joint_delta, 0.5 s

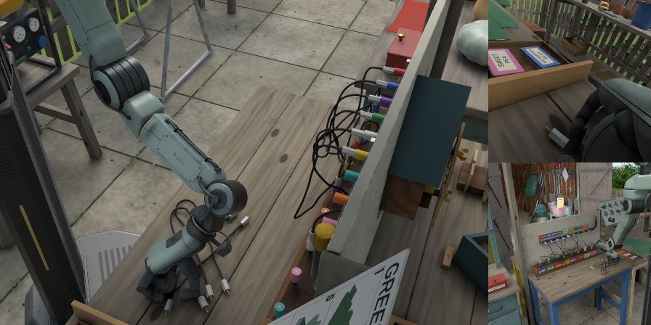R joints 61 27 48 -39 -91 141, 197 -528 5, -8 -28 -96, -98 19 3, 17, tips 22 30 129, 23 81 131, 8 52 89, -14 48 79. Torso joints 822. Base. Camera 163 -1175 980, 21 70 -68, 96 -29 0

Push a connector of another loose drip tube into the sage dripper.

R500507478500512509490t500505500i501491500m501499500r500500500 B500500500
